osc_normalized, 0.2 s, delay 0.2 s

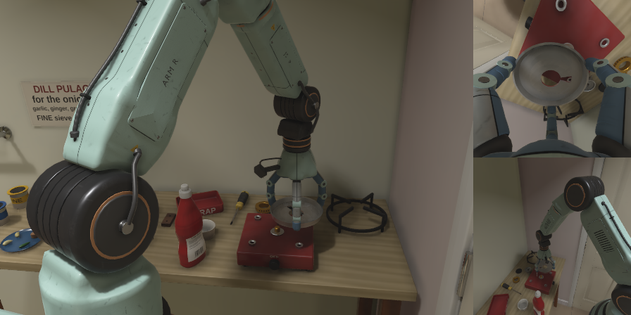R 422 -174 122, 0 0 -100, 98 18 0, 114, tips 0 -68 147, 55 31 147, -55 31 147. Base. Camera -361 -308 598, 87 30 -40, 31 -95 -5

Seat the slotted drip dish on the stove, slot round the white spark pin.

[-0.001, 0.091, -0.052, -0.004, 0.002, -0.266, -0.39, 0.000, 0.000, 0.000, 0.000, 0.000, 0.000, 0.000, 0.000, 0.000, 0.000, 0.000, 0.000]
